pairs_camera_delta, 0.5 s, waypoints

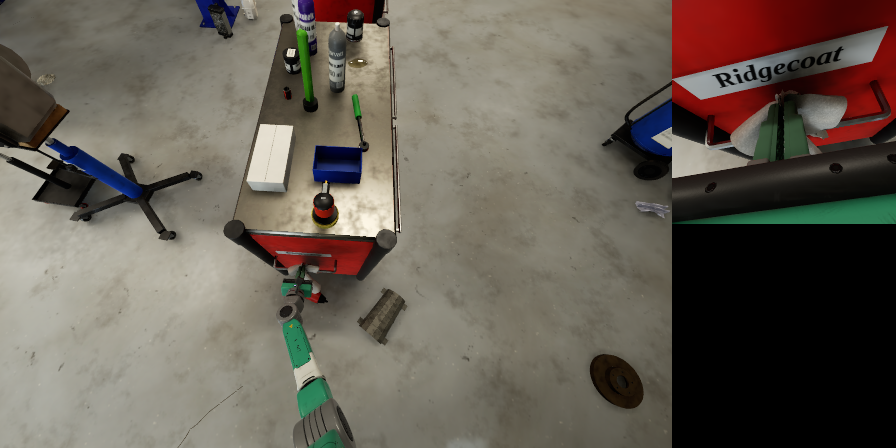R -142 191 932, 5 -55 83, 100 6 -2, 4. Base. Camera 1652, 0 -36 -93

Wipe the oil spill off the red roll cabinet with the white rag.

position x=+0 y=+0 z=+0 rotation rx=+0.0 ry=+0.0 rz=+0.1 grip=-4 | base forward=+0 left=+0 turn_left=+0.0
